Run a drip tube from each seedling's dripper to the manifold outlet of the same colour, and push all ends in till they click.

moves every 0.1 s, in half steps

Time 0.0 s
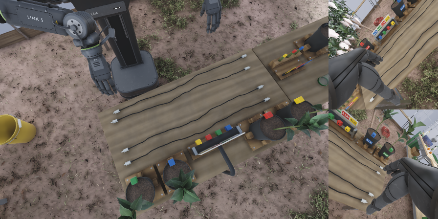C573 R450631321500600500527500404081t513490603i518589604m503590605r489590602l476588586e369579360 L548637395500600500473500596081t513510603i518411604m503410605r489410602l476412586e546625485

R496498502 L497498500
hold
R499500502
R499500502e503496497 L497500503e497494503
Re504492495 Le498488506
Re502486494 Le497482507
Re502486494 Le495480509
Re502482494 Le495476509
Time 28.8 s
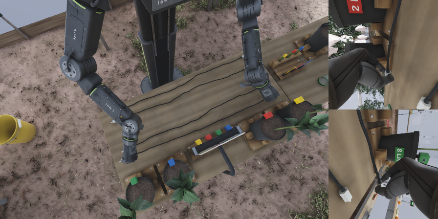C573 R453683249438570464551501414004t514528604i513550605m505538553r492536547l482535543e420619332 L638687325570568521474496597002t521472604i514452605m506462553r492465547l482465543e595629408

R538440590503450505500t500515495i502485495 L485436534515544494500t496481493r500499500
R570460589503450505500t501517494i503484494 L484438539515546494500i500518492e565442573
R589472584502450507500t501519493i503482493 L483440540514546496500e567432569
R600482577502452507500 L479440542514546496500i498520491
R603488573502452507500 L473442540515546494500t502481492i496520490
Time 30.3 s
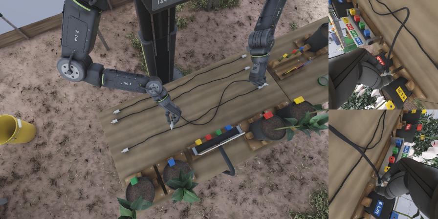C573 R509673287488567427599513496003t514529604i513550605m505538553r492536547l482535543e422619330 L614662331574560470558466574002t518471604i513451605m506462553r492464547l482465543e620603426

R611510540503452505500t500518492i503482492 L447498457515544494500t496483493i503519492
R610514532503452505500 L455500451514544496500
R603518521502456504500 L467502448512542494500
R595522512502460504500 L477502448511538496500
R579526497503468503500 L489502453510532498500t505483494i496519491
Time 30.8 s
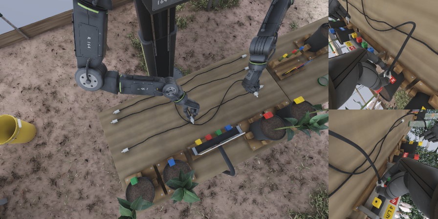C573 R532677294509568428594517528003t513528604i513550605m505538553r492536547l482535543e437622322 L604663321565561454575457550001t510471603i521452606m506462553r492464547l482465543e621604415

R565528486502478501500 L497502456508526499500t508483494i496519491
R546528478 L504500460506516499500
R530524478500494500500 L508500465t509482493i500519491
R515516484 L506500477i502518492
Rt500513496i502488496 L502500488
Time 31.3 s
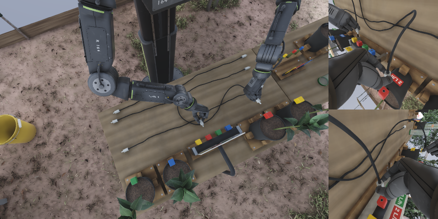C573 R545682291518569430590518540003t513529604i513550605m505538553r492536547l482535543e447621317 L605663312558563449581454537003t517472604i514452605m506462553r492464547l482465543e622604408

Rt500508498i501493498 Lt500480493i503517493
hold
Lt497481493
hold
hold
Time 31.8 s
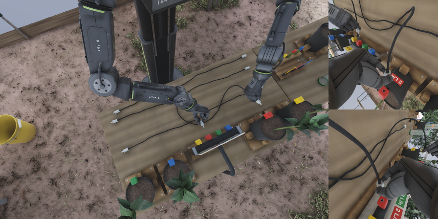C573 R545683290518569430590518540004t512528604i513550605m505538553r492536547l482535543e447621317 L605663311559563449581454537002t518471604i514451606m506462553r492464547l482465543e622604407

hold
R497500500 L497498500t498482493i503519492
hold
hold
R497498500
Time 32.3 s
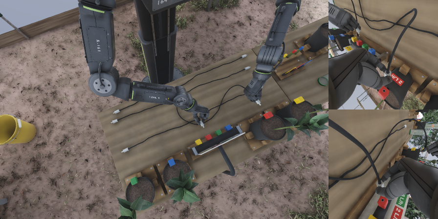C573 R545683290518569430590518540004t512528604i513550605m505538553r492536547l482535543e447621317 L605663311559563449581454537002t515471604i516451606m506462553r492464547l482465543e622604407

hold
hold
hold
R502498491500502500500 L503496493497502497500
R503498480 L509494482495504496500
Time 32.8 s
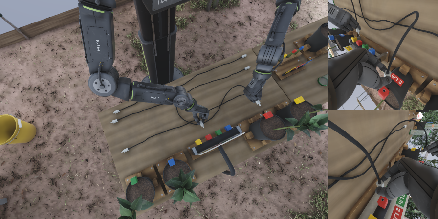C573 R545683290518569430590518540004t512528604i513550605m505538553r492536547l482535543e447621317 L605663311559563448581454537002t513471604i516451606m506462553r492464547l482465543e622604407

R507496469 L515492471493504497500
R509496463498502499500 L518494465493504497500
R509498469 L515496468t503482493i501520491
R509498476t502509497 L512496476
L506496487498502499500
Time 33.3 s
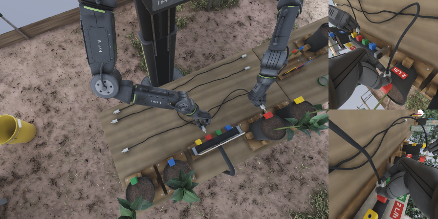C573 R547683283517569429590518539004t512528604i513550605m505538553r492536547l482535543e450620315 L608662304558559445581454537002t514472604i513451606m506462553r492464547l482465543e621604404

hold
hold
R497498500
hold
hold
R500500497 L498500499503504503500
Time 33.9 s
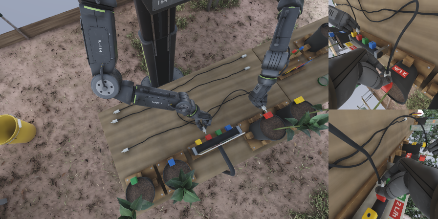C573 R547682283517569429590517539004t513528604i513550605m505538553r492536547l482535543e451619314 L609662303558559444581454536002t515472604i513451606m506462553r492464547l482465543e621604403

R502498494 L498502496507508503500
R503498493 L501502493
R503498493 L501502493506506502500
R501498493 L501498493t500482493i504519492
R501498493 L502498494
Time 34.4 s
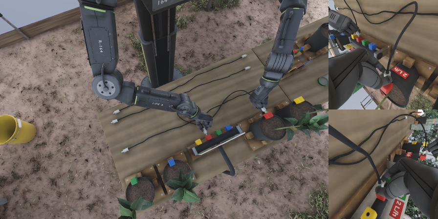C573 R548682281517569429590517539004t513528604i513550605m505538553r492536547l482535543e452619313 L609663302555562444583454531002t515472604i513451606m506462553r492464547l482465543e622603401

R501498493 L502498494
R501500493 L502498491
R502500491 L503498490
R503500490498500499500t501510497i501490497 L503498490
Rt501512496i502488496 L505500491
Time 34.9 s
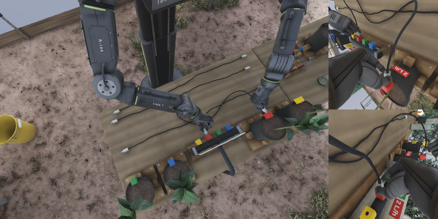C573 R548682280517569429590517539004t514528604i513550605m505538553r492536547l482535543e453618313 L609662301555562444584454531002t516471604i513451606m506462553r492464547l482465543e622603399

Rt501514495i502486495 L503500493t498482493i504519491
R501500493500500500500t501516494i503485494
Rt501518494i503483493
Rt501518493i503482492
Lt497482493
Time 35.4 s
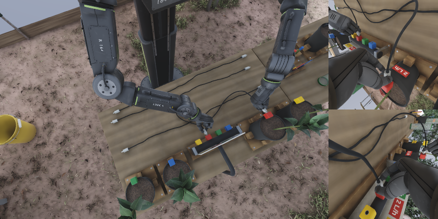C573 R548682279517568429590517539003t514528604i519549605m505538553r492536547l482535543e453618312 L609663301555563444584454531002t516471604i513451605m506462553r492464547l482465543e622603399

hold
hold
hold
Lt496482493
Rt502519493i496483492
R503502500 L504498495
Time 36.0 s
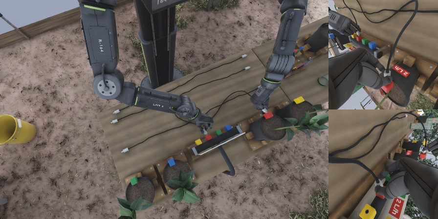C573 R548682279517568429591517539002t515528604i521548605m505538553r492536547l482535543e453618312 L609663301555562444583454531002t516471604i513451605m506462553r492464547l482465543e622603399

R504502498 L505498494
R505502494t503519493i500483493 L506498492
R505500491 L506498489
R504500488i502484494 L507498488t496483493i504520491
R503500487 L507498488
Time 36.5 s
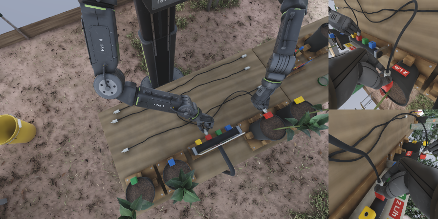C573 R549682279518569429590517539002t517529604i513549605m505538553r492536547l482535543e454618312 L610662300555563444584454531002t515471604i513451605m506462553r492464547l482465543e622603398

hold
R500500487t499518493i503483493
hold
hold
R500500490t499509497i502491497 L505500491t498491497i502510497
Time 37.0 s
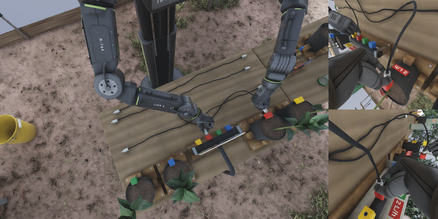C573 R549682279518569429590517539002t517529604i513550605m505538553r492536547l482535543e454618312 L610662300554563444584454531003t515472604i513452605m506462553r492464547l482465543e622603398

R499500494t501500500i500500501 L502500494t500499500i500501500
R498500496t500499500i500501500 L501500496t500501500i500499500
R497502500t499498500i499501500 L497500500500498500500t499502500i499499500
R494500511500500500500t499498500i499501499 L491500511500494500500t500502500i500498500
R490498522502500501500t500498500i500502500 L487500523500492500500
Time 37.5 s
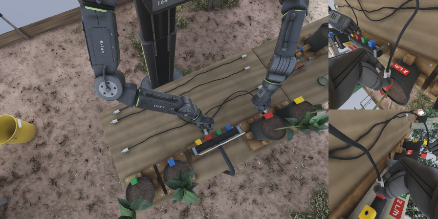C573 R549683278517569429590517539006t517527604i513552606m505538553r492536547l482535543e454618312 L610663299555563445583454531007t515475604i513449605m506462553r492464547l482465543e622603399

R483498530t500498500 L485500529500490500500t500501500
R482498529504498501500i500501500 L485502529501488498500
R487500520t498499500m500498503r500500503l500499503 L489500520
R492500509t497499500m500499503r500499503 Lt499500500i499498500m500501503r500500501l500502502
R497500503500500500500t497499501i500501500m500499506r500498506l500498505 L497500503500498500500m500502504r500502505l500501502
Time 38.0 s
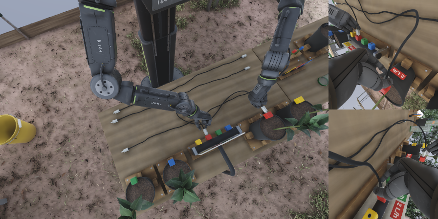C573 R547683283518570431590517540008t516525604i513554606m505537555r492535549l482534545e451619313 L608663304559563449581454536008t515476604i513448605m506462553r492464547l482465543e621604402

Rt497499501m500500504r500499504l500499503 Lt498500500m500501506r500501504l500502505
Rt498500500m500500502r500500503 Li500499500l500500503
Rm500500502r500500503l500500501 Lr500500502l500500502
Rr500500502l501500501 Lm499500502l501500501
Rt500503500i500496500m500500504r500500502l501500502 Lt500497500i501504500m499500503r500501504l501501503
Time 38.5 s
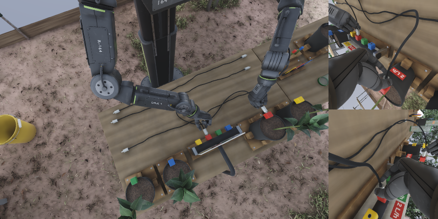C573 R547683283517570431590517540009t513524604i513555606m505536559r492534554l482533548e451619313 L608663304559563449581454537009t513476604i513446606m506464559r492465552l482466547e621604402

Rt500505500i500494500r500500501 Lt500495500i501506500
hold
Rt500505500i501494500 Lt500495500i500506500
Rt500504500i501494500 Lt500496500i500506500
Rt500504500i501494500 Lt499495500i500506500
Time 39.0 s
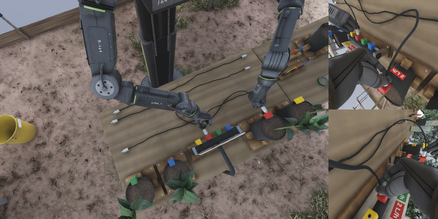C573 R547683283517570431590517540000t513530605i514548606m505536562r492534555l482533550e451619313 L608663304559563449581454537000t513470605i513453606m505464562r492466555l482467550e621604402

Rt499501500 Lt500497499
Rt500508498i501490497m500500499r500500499 Lt500490497i502512496m500500499r500500499l500500499
Rt501515495i503484494m500500497r500500497l500500498 Lt501484494i503518493m500500497r500500497l500500498
Rt502520493i504481492 Lt502482493i504519492l501500498
Ri503482492m500500497 Lt501482493i503519492m500500497l501500498
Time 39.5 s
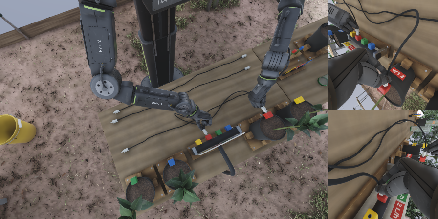C573 R547683283517570431590517540000t513530605i514543606m505536560r492534553l482533548e451619313 L608663304559563449581454537000t513469605i514456606m505464559r492466553l482467548e621604402

R500498500i503482492m500500497r500500498l501500498 L498496499t501481493m500500497r500500498l501500498
R503496497t502520492r500500498 L499496494r500500498l500500498
R503496493m500500497r500500498l500500498 L502496491t502480492i504519491m501500497r500500498l500500498
R504498488t501521492i503480491r500500498l500500498 L504498488i503520491r500500498l500500498
R505500484m500500497r500500498 L507498482m500500498r500500498
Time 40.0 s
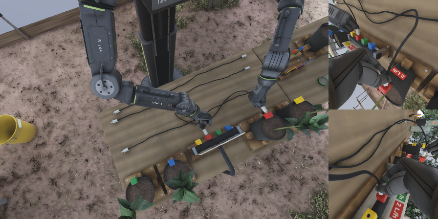C573 R547682283517570431590517540000t513531605i514544606m505537556r492534551l482533546e451618313 L608663304559563449581454537000t513469605i514456606m505463556r492466551l482467546e621604401

R508500478r500500498l500501498 L508498478m500500498r500500498l500499498
R510500475 L511500473
R511502470m500501499r499501498 L513500472
R512502466 L515502468m500499499r499499499l500499499
R513504464 L516502467
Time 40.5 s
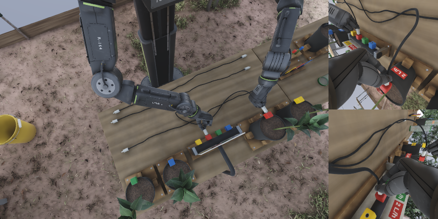C573 R548682282517570431590517540000t515531605i515544606m505537553r492535548l482534544e453618312 L608662303559563449581454537000t516470605i515457606m506463553r492466548l482466544e621604399

R510504465 L518502465
hold
R508502471m500500499r500501499l500501499 Lr500499499
hold
hold
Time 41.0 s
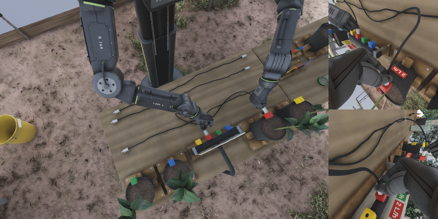C573 R548682281517570431590517540000t516531605i515544606m505537552r491535547l482535543e454617311 L609662302559563449581454536000t517470605i515457606m506462553r491465547l482465543e621605398

hold
R505500478t499518493i502483492m500500501r500501501l500500501 L508500481t498482493i502516492m500500501r500499500
R503500484t497506496i500495497m500499504r500499502l500500502 L506500487t497493497i500504497m500501504r500500503l501501503
R500500490t497493499i499510500m500499508r500499505l501498505 L502500491t496507499i498489500m500499506r500501507l501501506
R498498499t496488500i498515500m500500507r500498507l501498506 L498498499t496511500i498484500m500501508
R492490507t496487500i497518500m500500505 L494490511t495513500i497482500r500501502l500501503
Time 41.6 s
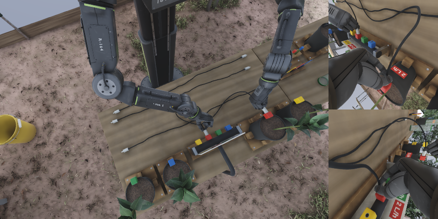C573 R548682281517570431590517540000t516529604i515545604m505536558r492534550l482534546e453618312 L609663302559563449581454536000t516471604i515455604m506463557r492465552l483467547e621604399

R486480517t497490500i497519500m500500503r500500504l500499503 L488484521498498499500t497510500i497481501r500500502l500500501
R473468530498508499500t499497500i498507500m500500502 L487478536496490502500t499503500i499494500l500500501
R459456539498518499500i500499500r500500501 L485472544493480502500i500501500
R437452537498528496500 L489468552489470504500r500500501l500500501
R422452524498538496500t501501500e429510541 L493470556489462504500
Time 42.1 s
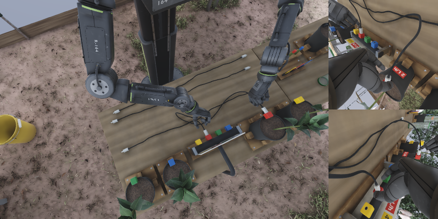C573 R543676286513570429593517533018t512518605i512561605m505537562r492534556l482532550e445619315 L607659308562562452578456545018t512482604i512439605m506464562r492466555l482467550e622604406

R407460507497544495500 L504472559486458504500
R398466496497548495500 L514474560486454504500
R394474485497548495500 L524478560485454506500
R393480481497548495500 L529480559485454506500
R395484475497548495500 L539486557486456504500
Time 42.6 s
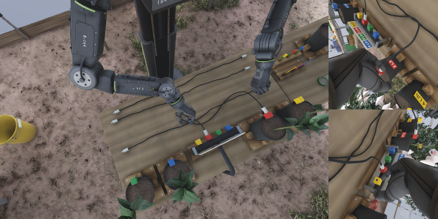C573 R522669285493569428599513503017t513519604i513560605m505537562r492534556l482532550e430620324 L610654321572561467562465570017t512482604i512440605m506464562r492466555l482467550e621603417

R394490472497548495500 L544492553485456503500
R397492466497548495500 L548498549485454503500
R396494463497548495500e455484521 L549504547486454504500
R396496460497548497500 L551510546486454504500
R398498462498548496500 L550520543486454504500
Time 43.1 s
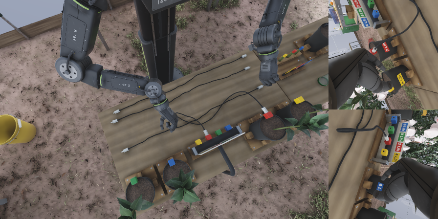C573 R501668278472568433595509470017t513519604i513560605m505537562r492534556l482532550e420617330 L620654331577561485537475589017t512482604i512440605m506464562r492466555l482467550e620602426

R399500460498548496500 L546532539486454504500
R397504459497548495500 L541544533486454504500
R399506457495548496500 L534554528486456504500
R399510457495548496500 L528558523486456504500
R400516458498546496500 L523564519486456504500
